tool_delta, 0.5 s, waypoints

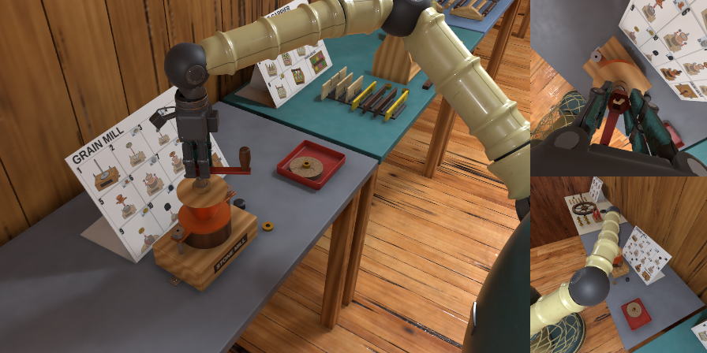R -142 634 814, 0 100 -1, 3 1 100, 30. Base. Camera 903, 0 63 77, 100 0 0

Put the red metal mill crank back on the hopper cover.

R499499511500500500470 B500500500
